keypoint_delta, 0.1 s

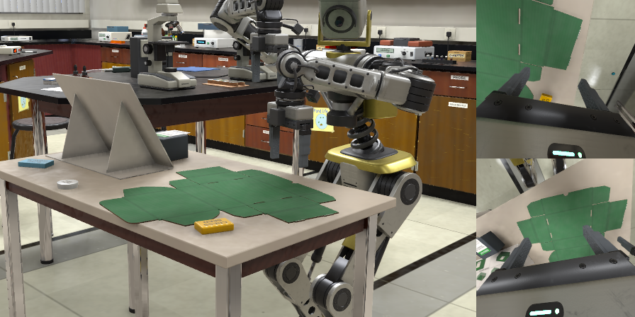R 82 171 1749, 0 100 0, 56 0 -83, 102. L 116 315 1431, 0 100 0, 54 0 -84, 96. Base. Camera 454, 0 22 98, 100 -1 0

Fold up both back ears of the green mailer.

R460538503522500466478500534 L469543492477500532527500468 B500500500
